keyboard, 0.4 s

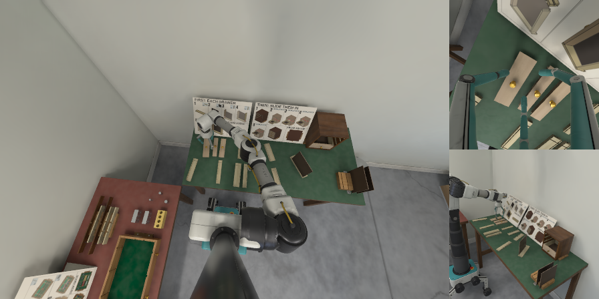R -125 1141 547, 0 100 0, 100 0 -2, 76, tips 0 -45 199, 38 22 199, -39 22 199. Base. Camera 1180, 0 92 40, 100 0 0

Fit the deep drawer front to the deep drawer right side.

> a3 f20
